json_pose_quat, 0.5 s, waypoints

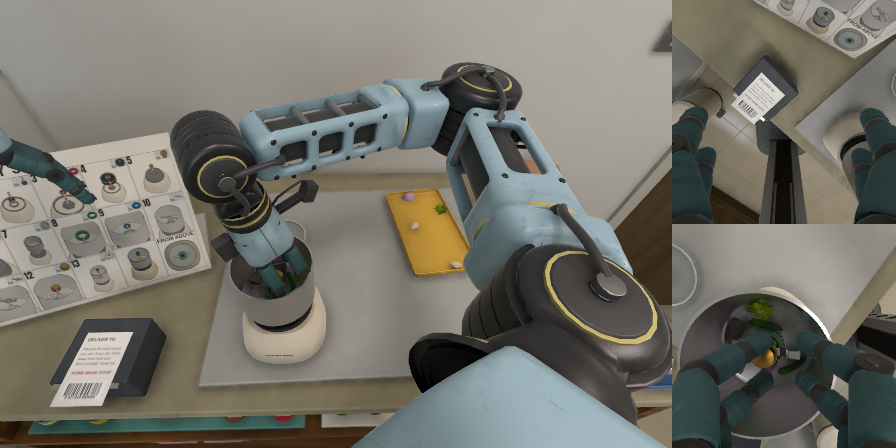R 362 -210 214, -3 -19 -98, -98 18 0, 17, tips 18 -17 131, 19 17 131, -19 17 131, -19 -17 131. L 577 0 332, 0 0 -100, 0 -100 0, 112, tips 19 66 131, 19 -66 131, -19 -66 131, -19 66 131. Base. Head -46 46. Camera 110 -60 608, 47 -50 -72, -72 -69 0
{"right": {"position": [0.362, -0.210, 0.214], "rotation": [0.076, 0.639, -0.763, 0.064], "gripper": 0.017, "thumb": [0.018, -0.017, 0.131], "index": [0.019, 0.017, 0.131], "middle": [-0.019, 0.017, 0.131], "ring": [-0.019, -0.017, 0.131]}, "left": {"position": [0.577, 0.000, 0.332], "rotation": [0.001, -1.000, 0.000, 0.001], "gripper": 0.112, "thumb": [0.019, 0.066, 0.131], "index": [0.019, -0.066, 0.131], "middle": [-0.019, -0.066, 0.131], "ring": [-0.019, 0.066, 0.131]}, "base": [0.000, 0.000, 0.000], "head": [-0.810, 0.807]}

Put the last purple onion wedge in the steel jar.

{"right": {"position": [0.367, -0.251, 0.245], "rotation": [0.081, 0.632, -0.768, 0.068], "gripper": 0.029, "thumb": [0.018, -0.023, 0.131], "index": [0.019, 0.023, 0.132], "middle": [-0.019, 0.023, 0.131], "ring": [-0.019, -0.023, 0.131]}}
